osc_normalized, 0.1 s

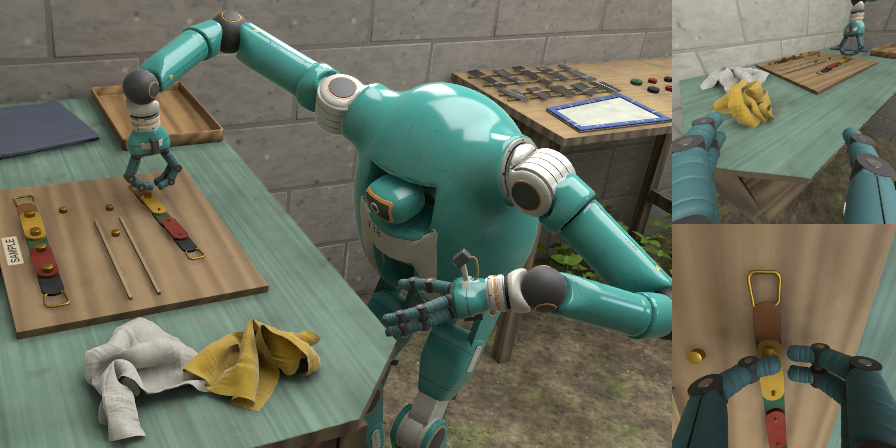R 379 -478 47, -10 4 -99, -96 27 11, 5, tips 0 -11 129, 12 11 130, -12 11 131. L 400 204 104, 47 -82 -33, -88 -47 -8, 126, tips 0 75 145, 12 -74 147, -12 -74 147. Base. Camera 1355 812 850, -69 -55 -48, -66 75 9

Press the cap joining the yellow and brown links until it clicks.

[-0.014, 0.005, -0.011, 0.016, 0.020, -0.001, 1.00, 0.000, 0.009, 0.000, 0.000, -0.009, 0.000, 0.000, -0.008, 0.000, 0.000, 0.000, 0.000, 0.000, 0.000, 0.000, -1.00, 0.000, 0.000, 0.000, 0.000, 0.000, 0.000, 0.000, 0.000, 0.000, 0.000, 0.000, 0.000]
